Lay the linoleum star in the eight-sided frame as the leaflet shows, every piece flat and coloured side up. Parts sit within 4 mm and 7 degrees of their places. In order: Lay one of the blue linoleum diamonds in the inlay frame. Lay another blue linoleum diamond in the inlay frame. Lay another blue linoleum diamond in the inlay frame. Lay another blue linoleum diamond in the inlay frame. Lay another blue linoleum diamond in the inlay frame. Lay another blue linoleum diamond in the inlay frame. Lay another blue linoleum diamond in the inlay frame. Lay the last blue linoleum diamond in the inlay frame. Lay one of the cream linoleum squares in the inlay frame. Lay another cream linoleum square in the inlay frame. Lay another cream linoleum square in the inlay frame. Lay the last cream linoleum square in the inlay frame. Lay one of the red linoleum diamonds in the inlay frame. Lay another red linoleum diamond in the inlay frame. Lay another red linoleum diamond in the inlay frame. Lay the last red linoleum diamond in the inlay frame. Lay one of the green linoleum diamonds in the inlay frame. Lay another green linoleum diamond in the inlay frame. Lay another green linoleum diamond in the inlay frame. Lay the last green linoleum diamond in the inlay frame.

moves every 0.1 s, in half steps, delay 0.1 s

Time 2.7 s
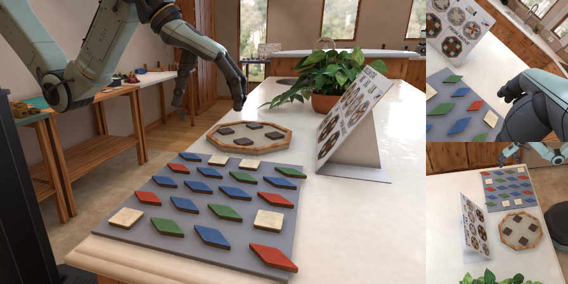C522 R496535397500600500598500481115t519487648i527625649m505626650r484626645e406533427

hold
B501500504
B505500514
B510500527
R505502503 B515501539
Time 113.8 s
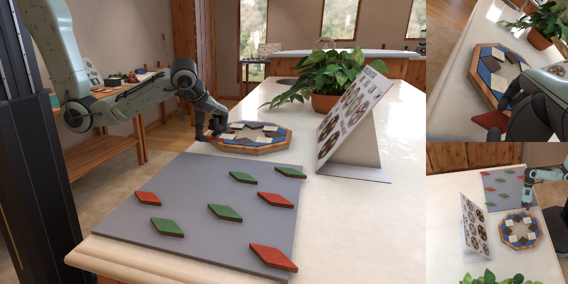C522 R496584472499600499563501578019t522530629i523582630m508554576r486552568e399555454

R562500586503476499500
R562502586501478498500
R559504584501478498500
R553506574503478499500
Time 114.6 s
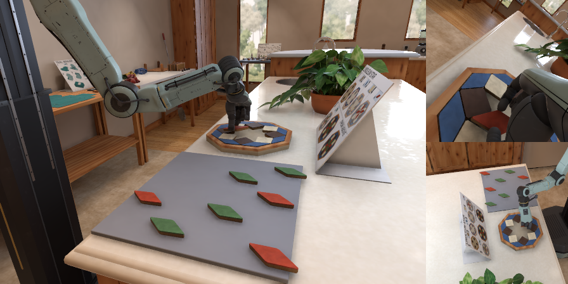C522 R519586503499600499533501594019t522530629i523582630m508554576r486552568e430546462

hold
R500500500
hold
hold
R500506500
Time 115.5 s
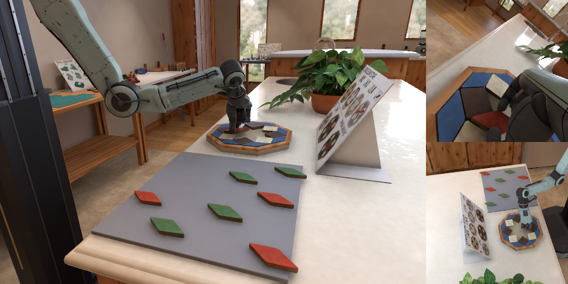C522 R519589503500600501533499594019t522530629i523582630m508554576r486552568e430546462

R493510501t501505498i501495499
R496504500t500502499i500498499
R498500499t500499500i500501500
hold
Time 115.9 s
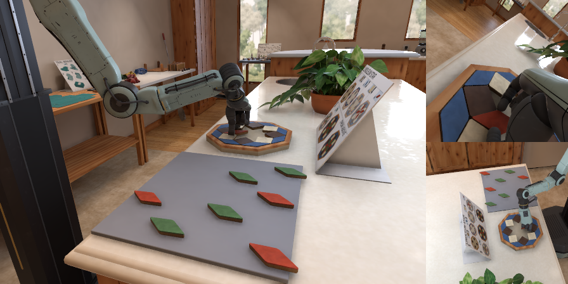C522 R518590503500600501533499594019t522530629i523582631m508554576r486552568e429547461

Rt500498500i500502500
Rt500498500
Ri500502500
hold
hold
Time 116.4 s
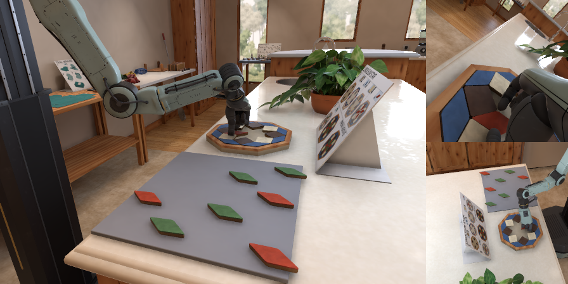C522 R518590503500600501533499594022t522527629i523584631m508554576r486552568e428547461

R498492499
R497484496t500498500i499502500
R491478484500504500500i499503500m500499506r500498505
R483478468500510500500m500498509r500499506
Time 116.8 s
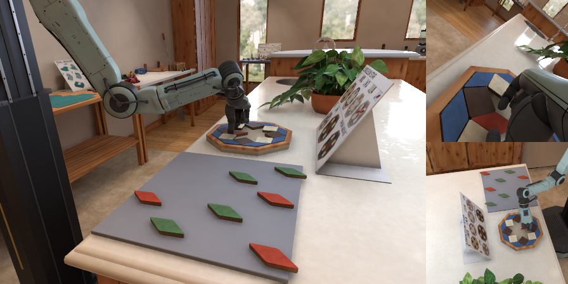C522 R517587502500600501534499594025t522526629i522586631m508553577r486552569e428547461

R471480448500514500500m500498509r500499506
R460484431500514500500m500500507r500499506
R452490417499514502500m500501505r500498505
R448496408499516502500r500498505
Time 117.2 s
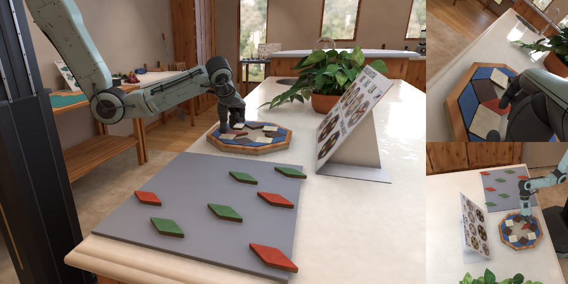C522 R509584487501600501544499590025t522525629i522587631m508552587r487549577e417551456

R448500403499516502500m500500502
R446500402499514502500
R445500404499514502500
R447502405499516502500
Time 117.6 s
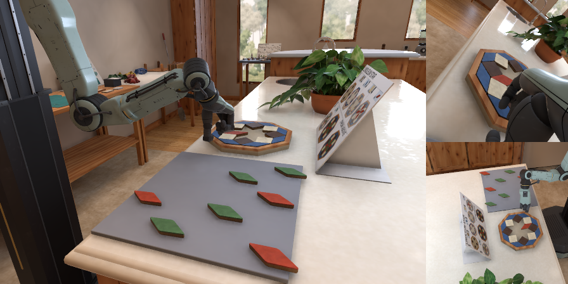C522 R497583466501600501555499584025t522525629i522587631m508552589r486548580e404554452

R448502403497516501500
R446502402497514501500
R445502404499514502500
R447502405499516502500
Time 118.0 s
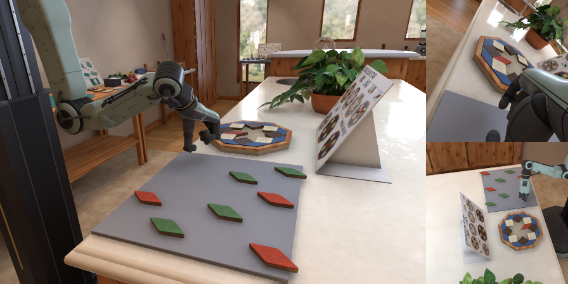C522 R485584445501600501564498577025t522525629i522587631m508552589r486548580e395556451

R448500403497516501500
R446500402498514504500
R446500402498514504500
R448502403497516501500
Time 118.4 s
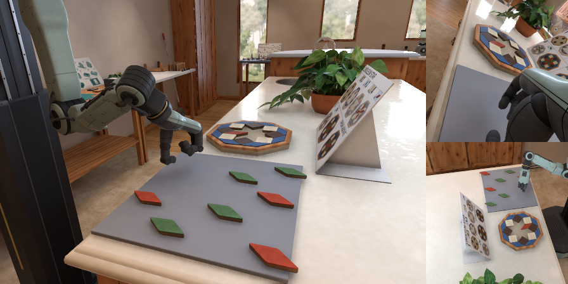C522 R473584423501600501573498568025t522525629i522587631m508552589r486548580e392556450

R448504403497516501500
R447504405498514504500
R453506415498514504500
R463510430499514502500
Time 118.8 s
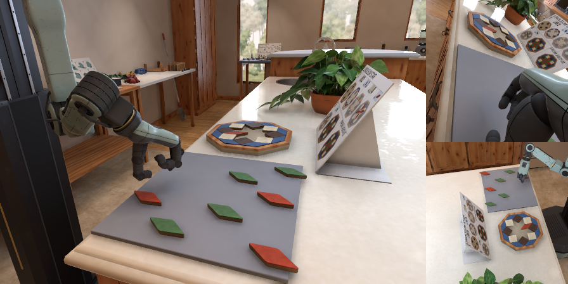C522 R462584403501600501580498559025t522525629i522587631m508552589r486548580e392555447

R477510451497512501500
R486508472496508503500
R493506487
R497502496499502502500
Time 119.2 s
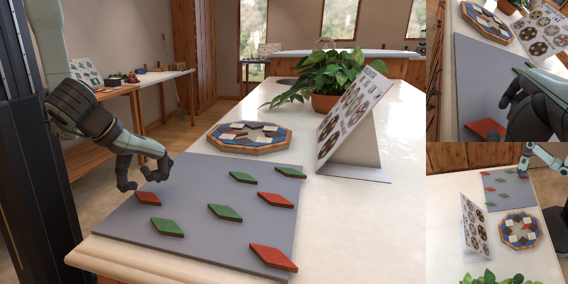C522 R458586396500600500584499554025t522525629i522587631m508552589r486548580e392555445

hold
hold
R500514500
R500526500498502499500
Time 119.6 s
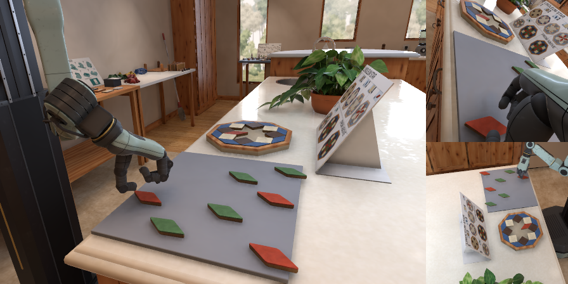C522 R458587396500600500584500554025t522525629i522587631m508552589r486548580e392555445

R500528500
R500524500t500502500i500498500
R498518499t500502499i500498499
R501512498t500505499i500496499m500500498r500500498
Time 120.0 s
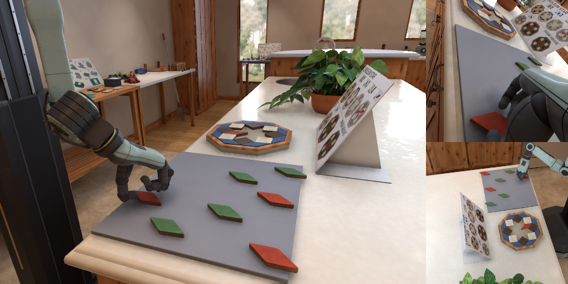C522 R458593396500600500585500553023t522527629i522586630m508552589r486548580e391556447

R500506500t500500499i500499500m500500501r500500501
Rt500501500i500498500m500500499r500500499
Rt500499500i500500501m500500501r500500501
R500500500i500499500
Rt501503499i501496499m500500498r500500498
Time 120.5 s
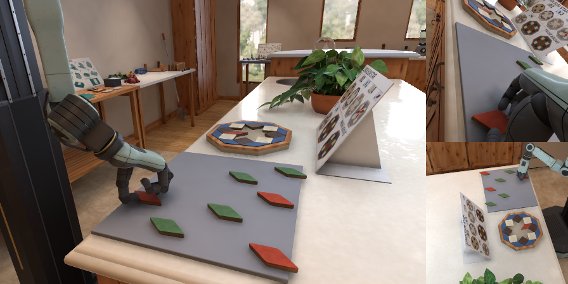C522 R458594396501600499585500553021t522528628i523584630m508552589r487548579e391556447

Rt500502500i500497500m500500501r500500501
Rt500504500i500495500m500500501r500500501
Rt500501500i500499500m500500501r500500501
Rt500503499i500497499m500500498r500500498
Rt501505499i501495498m500500496r500500496
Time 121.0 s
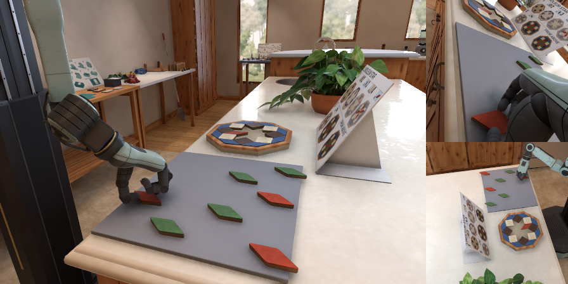C522 R458594396501600499585500553019t522529629i523582631m508552589r487548580e391556447

hold
R500498500t500506498i501493498m500500496r500500496
R502488501m500500496r500500497
R503476504500502500500m500500496r500500497
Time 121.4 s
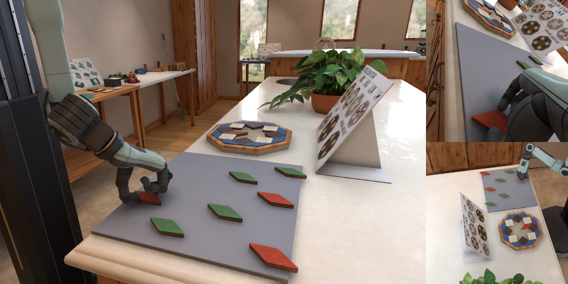C522 R458593396500600499585500553018t522530629i523582630m508552585r487548576e391556447

R508470514500508500500m500500496r500501497
R518468530500512500500
R530470550500514500500m500500496r500501497
R540476565500516500500
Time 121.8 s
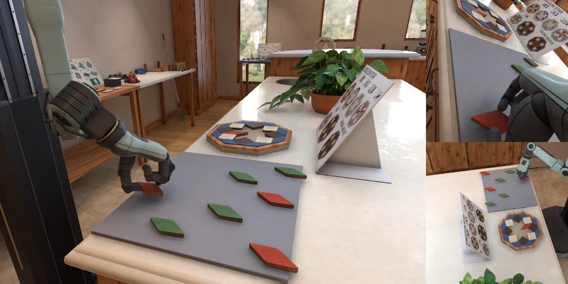C522 R460587399500600499588500548018t522530629i523582631m508552580r487549572e390556449

R548486579501516498500t501506498m500501497r500501497
R554494586501516498500
R554498589501516498500
R553498588501516498500m500501499r500502499
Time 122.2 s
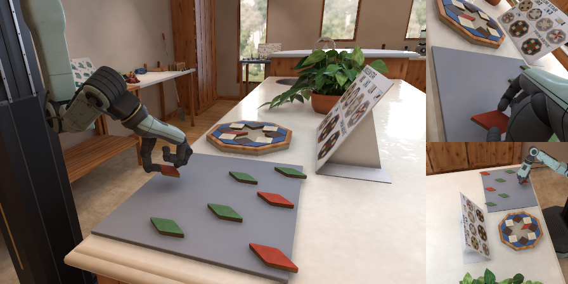C522 R471584418500600499593501536019t522530629i523582631m508553577r486550568e384556457

R550500584501516498500
R551500582501516498500
R551500582502516496500
R551500582502516496500
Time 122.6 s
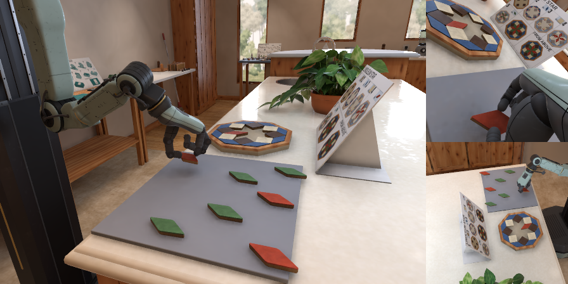C522 R483583437499600499597501524019t523530629i523581631m508554576r486552568e381556458

R551500582501516498500
R552500585501516498500
R554500586501516498500
R555502587501516498500
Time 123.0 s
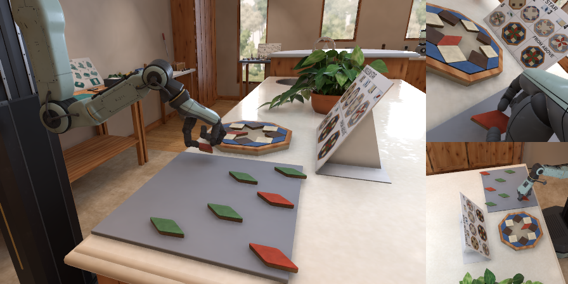C522 R494584456500600499599500511019t523530629i523581631m508554576r486552568e386556456

R556500590501518498500
R555500591501518498500
R555500591501516498500
R554500589503516499500
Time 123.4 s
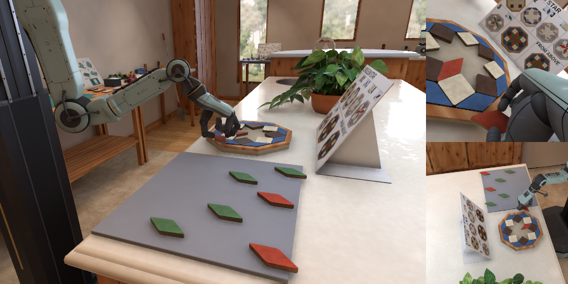C522 R505584473500600499600500499019t523530629i523581631m508554576r486552568e395556457

R554498589503516499500
R554498589500516500500
R554500589500518500500
R554502589501518498500
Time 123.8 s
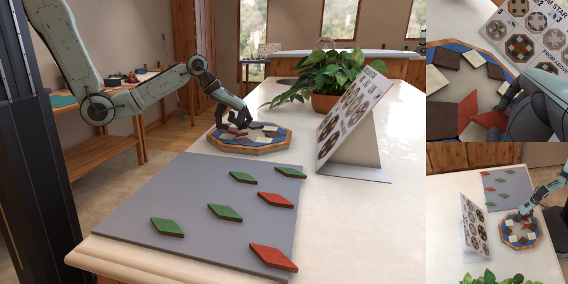C522 R517584493500600499599500486019t523530629i523581631m508554576r486552568e410553465

R551504582501516498500
R543506571501516498500
R534508555501514498500
R522508535501510498500
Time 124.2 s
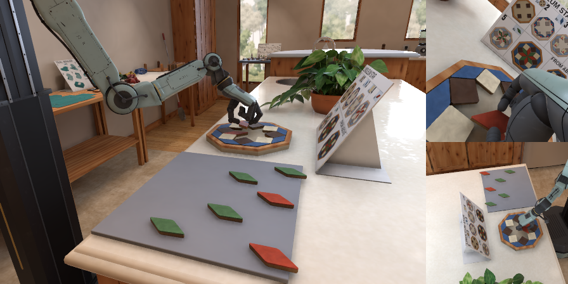C522 R529585513500600499596500471019t523530629i523581631m508554576r486552568e426545478

R511504517500508500500
R503502506
hold
R498500499501498498500
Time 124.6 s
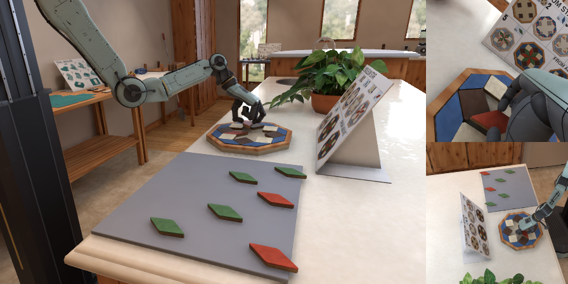C522 R531586517500600499594500467019t523530629i523581631m508554576r486552568e428544480

hold
hold
R500506500
R499514497
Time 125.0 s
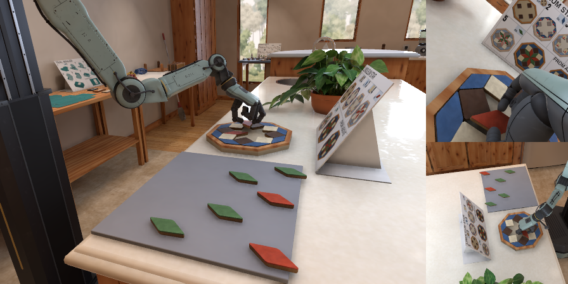C522 R531586517500600500595499468019t523530629i523581631m508554576r486552568e427544480

R499516497502500501500
R500512500
R500510504
R499508506t500505498i501495498
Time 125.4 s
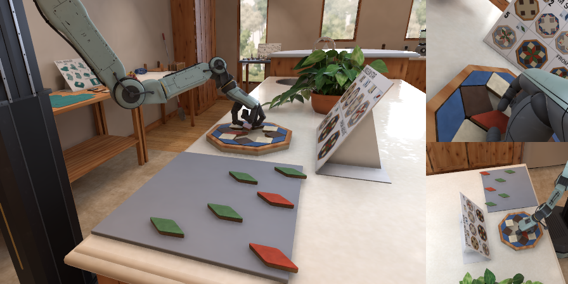C522 R531590516500600500595500468019t523530629i523581631m508554576r486552568e427544480

R500504504t500502499i500498499
Rt500499500i500501500
hold
Rt500498500i500501500
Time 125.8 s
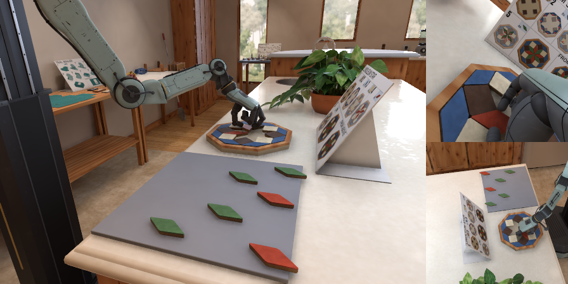C522 R531590517500600500595500468019t523529629i523582631m508554576r486552568e427544480

Rt500498500i500503500m500499504r500498503
Rt500499500m500500507r500497507
Rm500500507r500497508
Rm500500507r500498508
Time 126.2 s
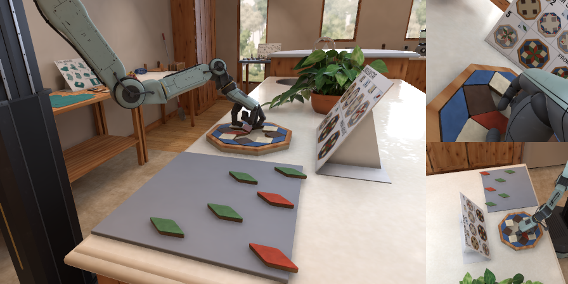C522 R531590517500600500595500468022t522527629i523585631m508553581r487550572e427544480

R498492499500498500500m500499506
R500484496t500499500i500501500m500499505r500500503
R500478484500494500500t500498500i500502500m500499503r500500502
R501478469500488500500m500500502
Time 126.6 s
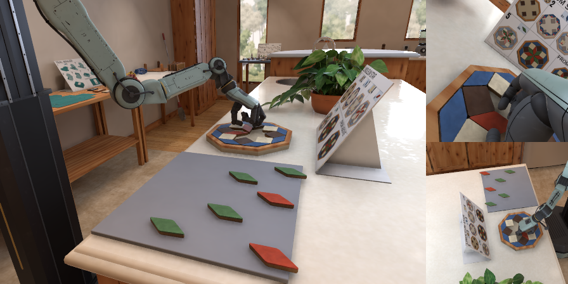C522 R531589517500600500595500468022t522527629i523585631m508553588r487548578e427544480

R501482444500486500500
R501486423499484502500
R502490408500484500500
R502494401500484500500
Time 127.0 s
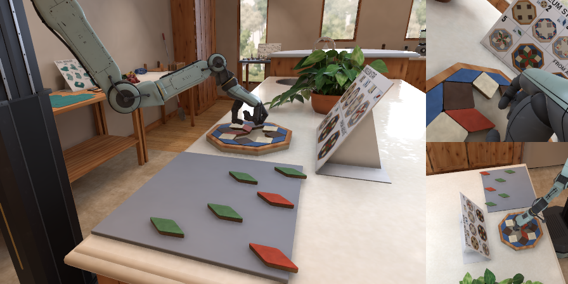C522 R531584505500600500598500479025t522526629i523587631m508553589r487548580e424547473

R501498398500482500500
R502500399500482500500
R503500397500484500500
R503498397500484500500
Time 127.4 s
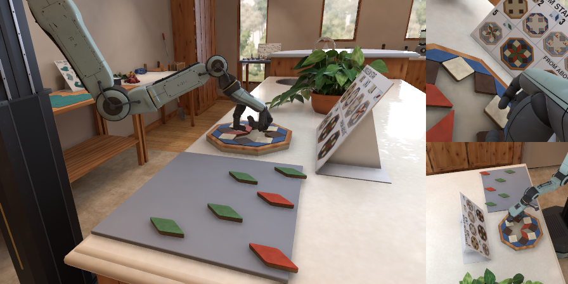C522 R532584480500600500600500494025t522526629i523587631m508553589r487548580e420550461

R501500398500484500500
R501502398498484499500
R502500399498482499500
R502500399499482502500
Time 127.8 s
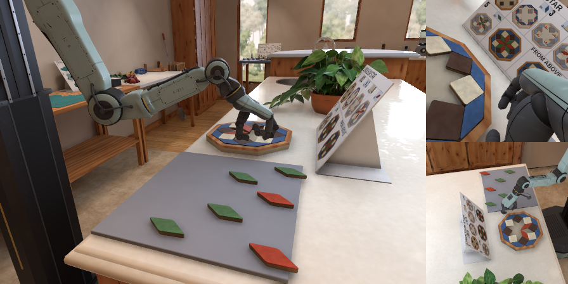C522 R532584457500600500600500507025t522526629i523587631m508553589r487548580e420550453

R502500399499484502500
R502500399500484500500
R501500398500484500500
R501500398498484499500
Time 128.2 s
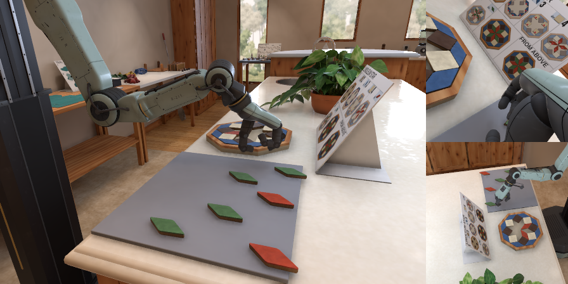C522 R533584438500600500598500519025t522526629i523587631m508553589r487548580e423548447

R502500399498484499500
R502500399500484500500
R503500397499482502500
R502502399499482502500
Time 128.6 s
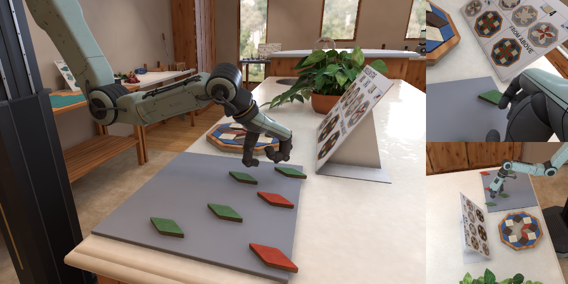C522 R533584415500600500595500531025t522526629i523587631m508553589r487548580e430544436

R502506412500484500500
R500508429498484499500
R499508452498488499500
R499506472500492500500
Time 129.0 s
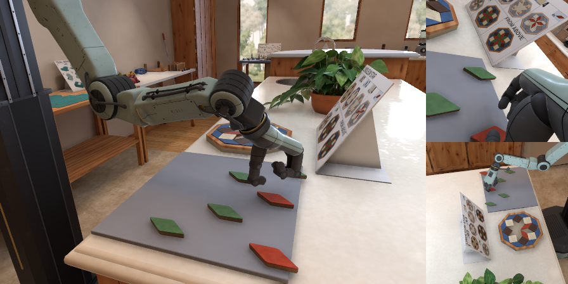C522 R534585395500600500590500544025t522526629i523587631m508553589r487548580e437536423

R501504489
hold
hold
hold
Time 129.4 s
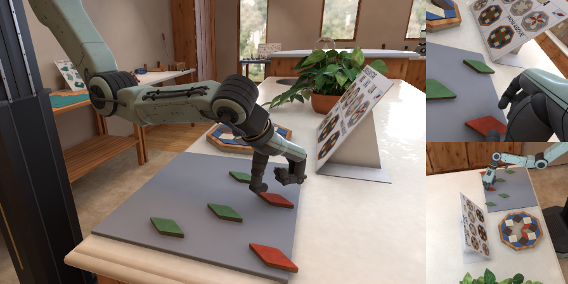C522 R534586391500600501588500547025t522526629i523587631m508553589r487548580e438534420

R500514500498500499500
R500528500
R499530502
R500524500t500502500i500498500
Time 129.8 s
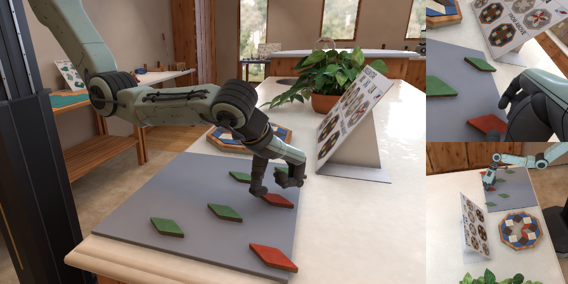C522 R534590391500600500588500547025t522526629i523587631m508553589r487548580e438534421

R500518500t500503499i500497499r500500499
R500512500t500502500i500498500r500501500
Rt500502499i500498499
Rt499500500i499500500r500500501
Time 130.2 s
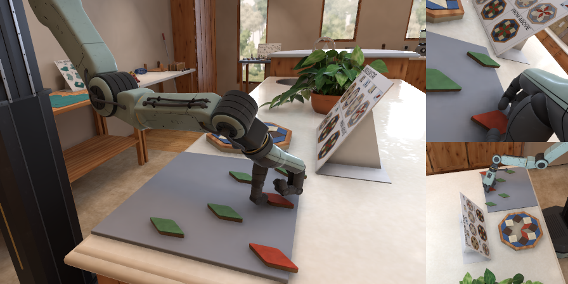C522 R534594391500600500588500547022t522528629i523584630m508553589r487549579e438534421

R500500500t499500500i500498500
Rt500503500i501496500
Rt500504500i500495500
Rt500504500i500495500
Rt500501499i500499499r500500499
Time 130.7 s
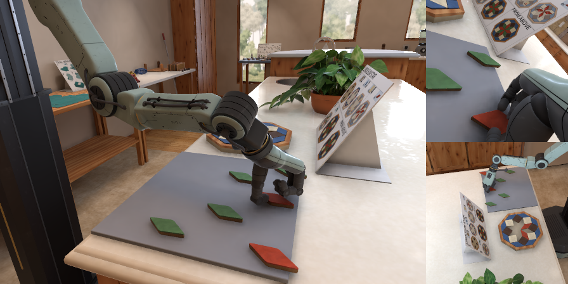C522 R534594391500600500588500547019t522529629i523582630m508553589r487548580e438534421

Rt501503498i501497498m500500497r500500497
Rt501506498i501495498m500500496r500500496
hold
R500498500i501494498m500500496r500500496
R499488502m500500496
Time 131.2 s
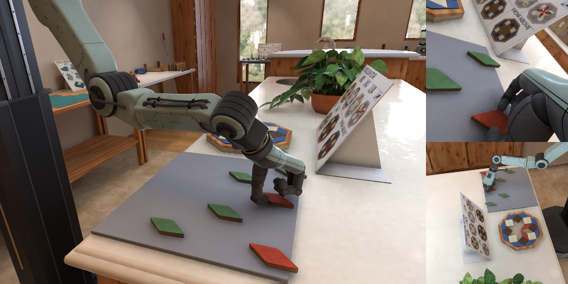C522 R534594391500600500588500547018t522530629i523582630m508553586r487548576e438534421

R500476504500502500500m500500496r500500497
R500468516500508500500m500500496r500501497
R501468532500512500500
R500472555500516500500m500500496r500501497
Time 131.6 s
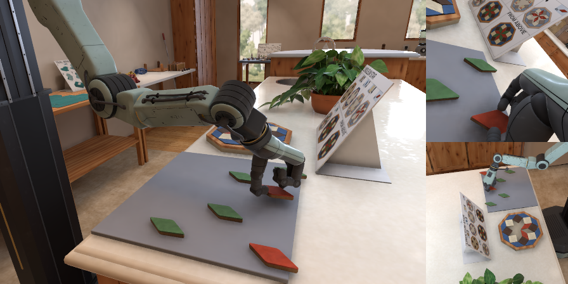C522 R534588394500600500590500543018t522530629i523582630m508553580r487549572e437536422

R498476574500520500500
R500484589500520500500m500501497r500501497
R499492598500520500500
R498498599499520502500
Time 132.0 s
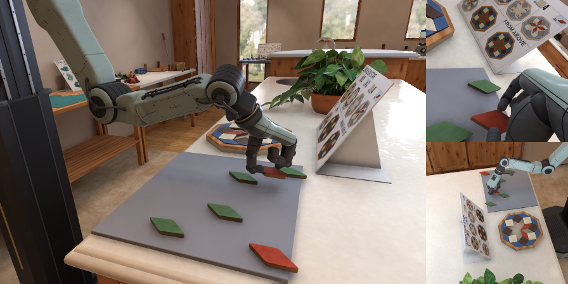C522 R534584411500600499596500530019t522530629i523582630m508553577r487550569e431542433

R499500598500520500500r500501499
R501502598500520500500
R500502600502520501500
R498500599502520501500
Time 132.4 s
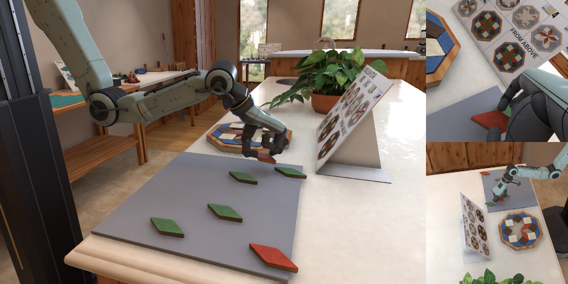C522 R534584433500600499599500514019t522530629i523582630m508554576r487551568e425548444

R498500599501520498500
R499500598501520498500
R501500598500520500500
R500500600500520500500
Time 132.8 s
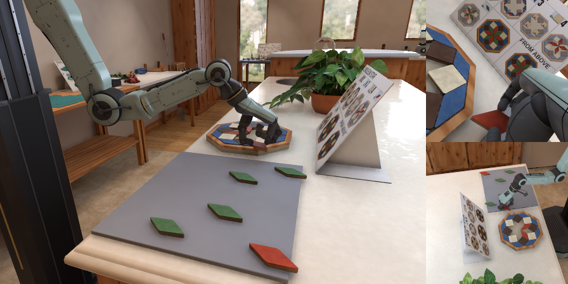C522 R533584458500600499600500496019t522530629i523582630m508554576r487551568e420550456

R498500599502520501500
R499502598502520501500
R500504596500520500500
R499506586500520500500
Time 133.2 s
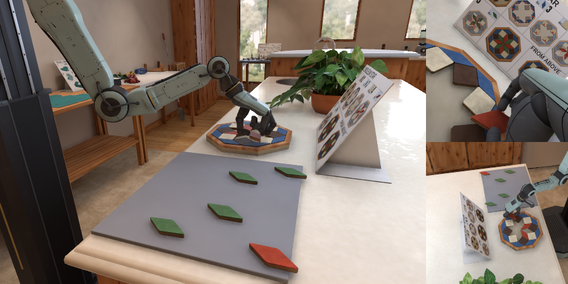C522 R533584480500600499598500480019t522530629i523582630m508554576r487551568e422549464

R500508571500520500500
R499508547500516500500
R499506527503510499500
R499504511
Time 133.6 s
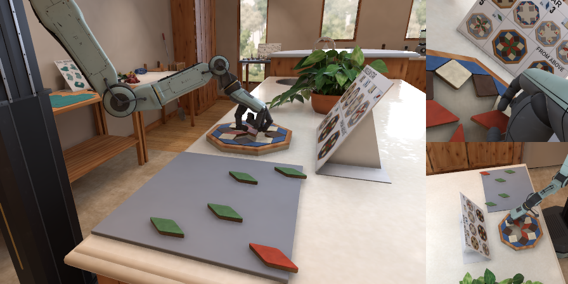C522 R533586491500600500595500468019t522530629i523582630m508554576r487551568e424548469

R501502503500502500500
hold
R500500500
hold
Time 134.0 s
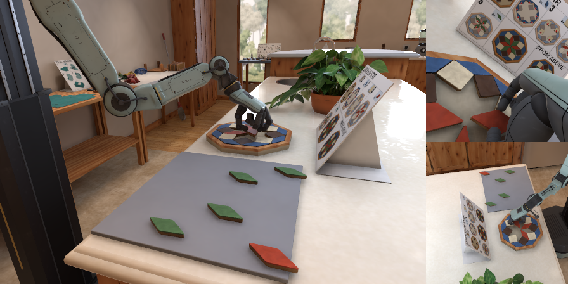C522 R533586492500600500594500467019t522530629i523582630m508554576r487551568e424548470

R498506499
R499514497
R499516497
R500512500502502501500
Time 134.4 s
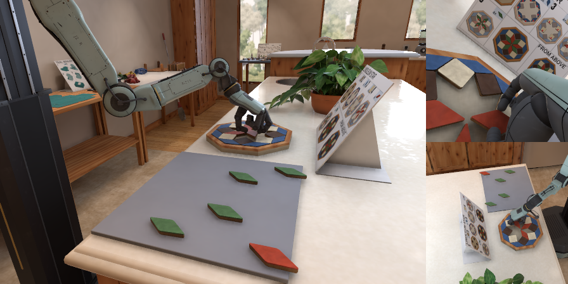C522 R533588492500600500595500467019t522530629i523582630m508554576r487551568e424548469

R499510497
R500508496500500500500t500505498i500495499
R499506497t500502500i500498500
Rt500499500i500501500
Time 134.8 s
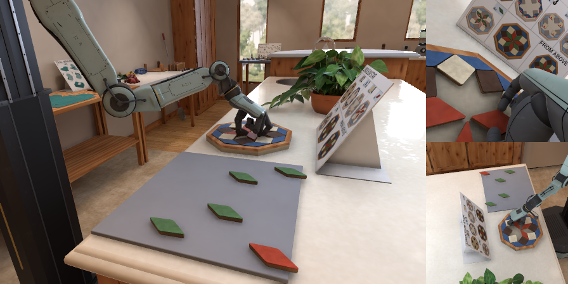C522 R533590491499600500594501467019t522530629i523582631m508554576r487551568e423548469

hold
Rt500498500i500502500
Ri500502500m500499504r500499504
R500498500t500499500m500499507r500498506
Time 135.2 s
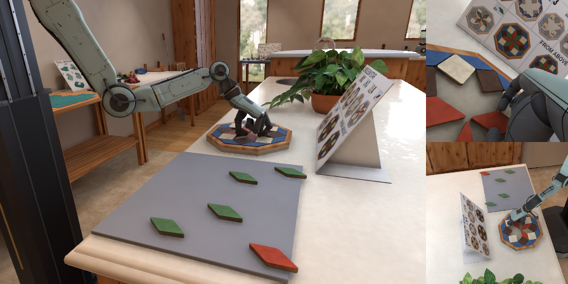C522 R533590491499600500594501467021t522528629i523583631m508553577r487551568e423548469

R499492497
R498484495500504500500t500499500i499502500m500500506r500499505
R498478483500512500500t500498500i499503500m500500505r500499505
R498476465500518500500m500500505r500499505
